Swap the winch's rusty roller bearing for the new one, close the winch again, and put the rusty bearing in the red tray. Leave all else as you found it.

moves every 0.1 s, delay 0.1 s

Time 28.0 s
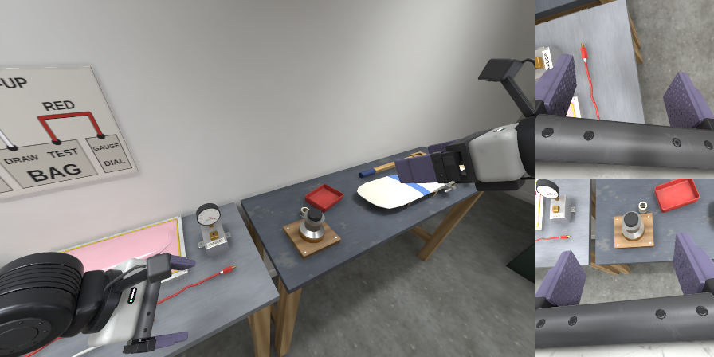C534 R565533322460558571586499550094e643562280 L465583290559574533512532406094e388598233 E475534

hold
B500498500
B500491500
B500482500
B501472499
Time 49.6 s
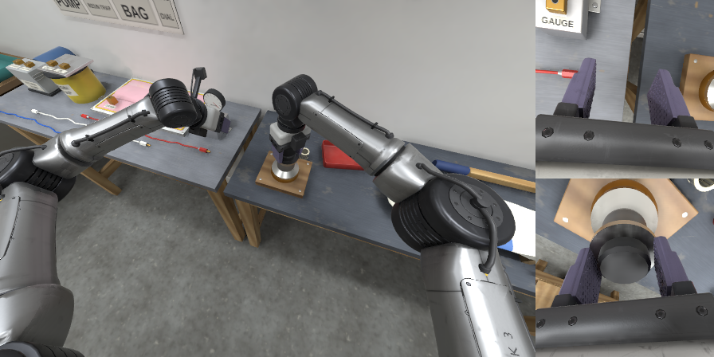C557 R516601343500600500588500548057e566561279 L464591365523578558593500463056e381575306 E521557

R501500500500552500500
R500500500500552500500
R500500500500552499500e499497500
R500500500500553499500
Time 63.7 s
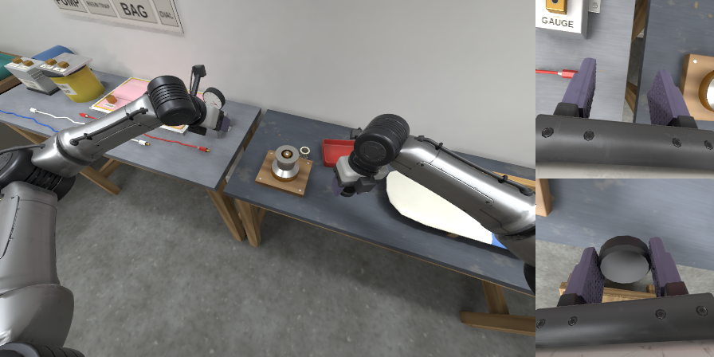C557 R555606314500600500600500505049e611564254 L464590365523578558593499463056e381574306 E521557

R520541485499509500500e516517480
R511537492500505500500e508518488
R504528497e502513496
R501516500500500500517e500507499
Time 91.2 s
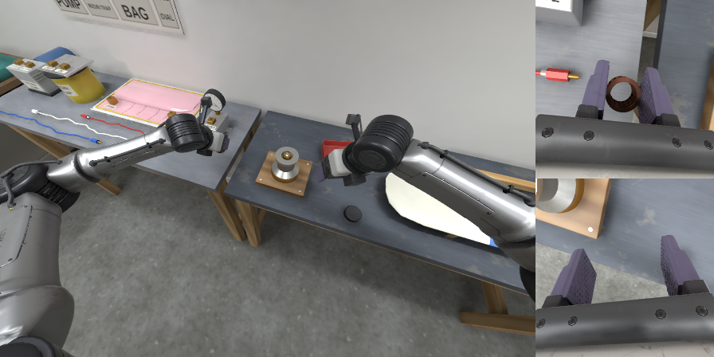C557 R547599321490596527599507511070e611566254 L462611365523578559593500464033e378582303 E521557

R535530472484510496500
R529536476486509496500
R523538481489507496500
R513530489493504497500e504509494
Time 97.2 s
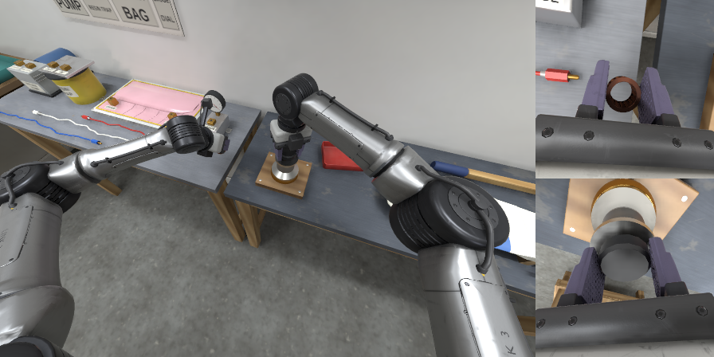C557 R516601343500600500596500527049e566562279 L462612365523578559593500464033e378583302 E521557

R500503500
hold
R501504500
R501503499
R501504498
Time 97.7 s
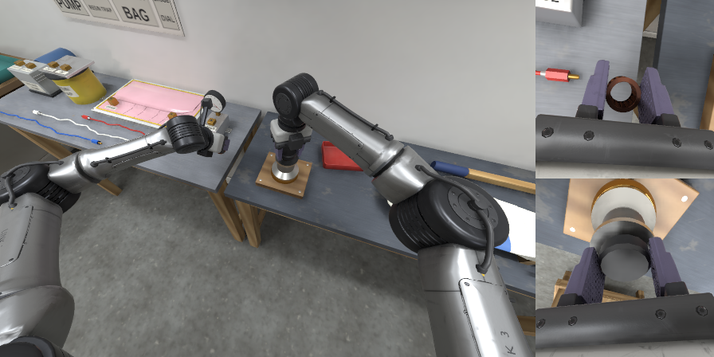C557 R516601343500600500596500527049e566562279 L462612365523578559593500464033e378583302 E521557

hold
R500504498
R499504497
hold
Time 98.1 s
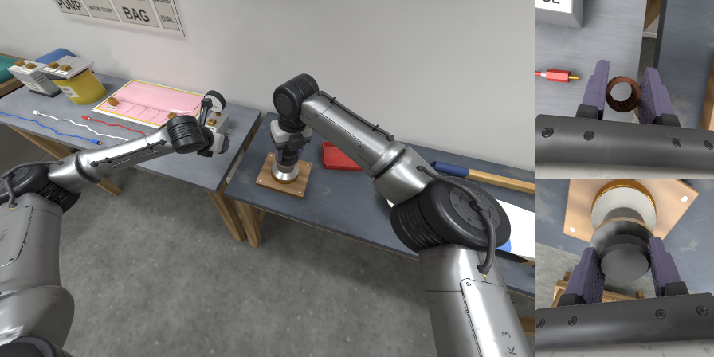C557 R516601343500600500596500527049e567563279 L462612365523578559593500464033e378583302 E521557

R499503499
R500501500
R500502500
R500503500500500500500
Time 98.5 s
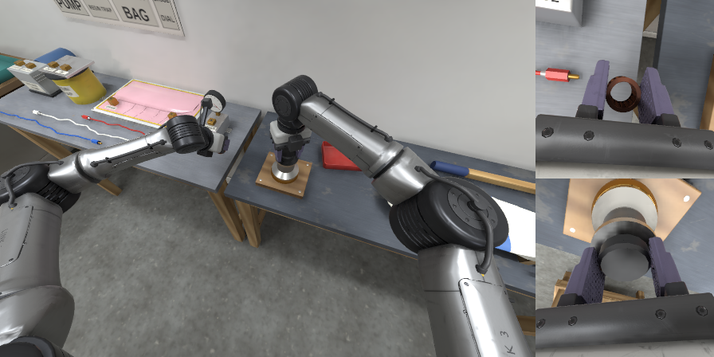C557 R516601343500600500596500527049e566563279 L462612365523578559593500464033e378583302 E521557

R500504500501500500500
hold
R500505500
R500504500
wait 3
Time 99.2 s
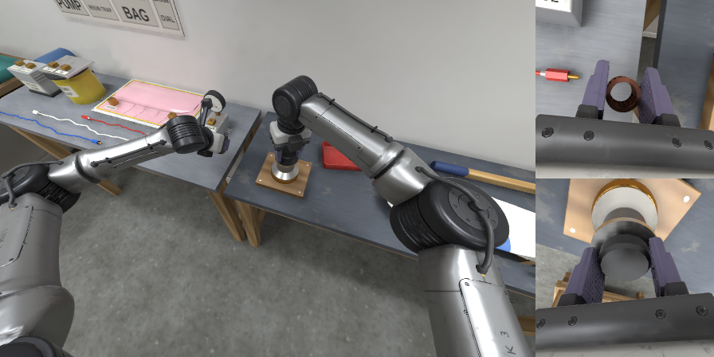C557 R516601343500600501596500527049e567563279 L462612365523578559593500464033e378583302 E521557

hold
R500503500
R500503501
R501504500
hold
R501503499
hold
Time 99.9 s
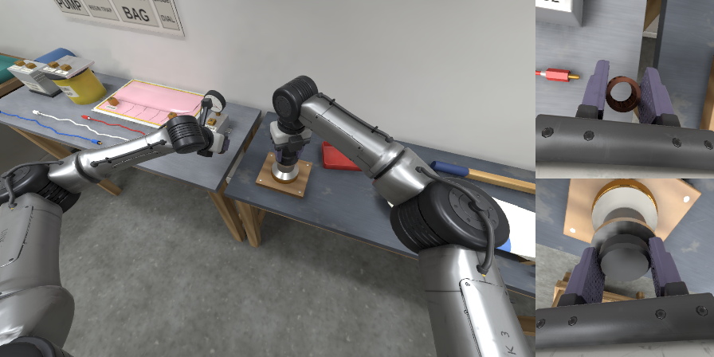C557 R516601343500600501596500527049e567563279 L462612365523578559593500464033e378583302 E521557

R500504499
R499504499
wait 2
R498504499
R498504500
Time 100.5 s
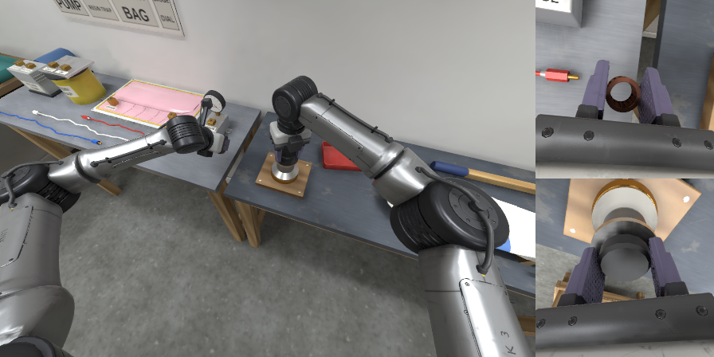C557 R515601343500600501596500527049e567563279 L462612365523578559593500464033e378583302 E521557

R498504501
R499504501
R499503502
hold
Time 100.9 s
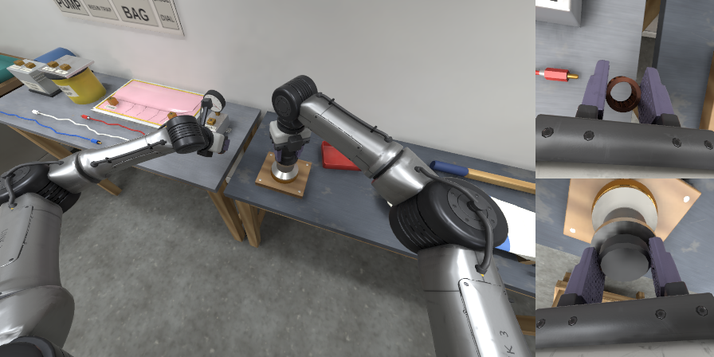C557 R515601343500600501596500527049e566563279 L462612365523578559593500464033e378583303 E521557

R500503502
R501503503
R501503502
R502503502
hold
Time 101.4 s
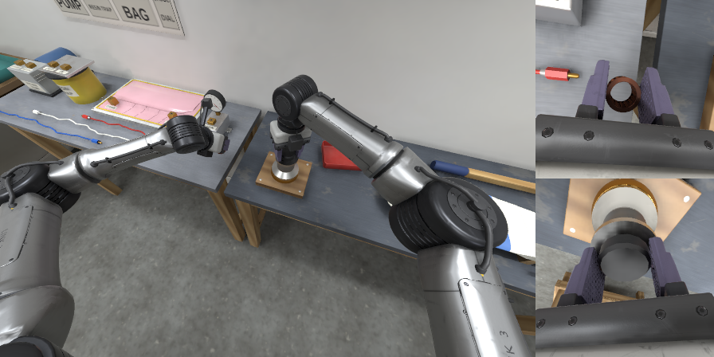C557 R516601343500600501596500527049e566563279 L462612365523578559593500464033e378583303 E521557

R503503501
R503503500
hold
R503504499
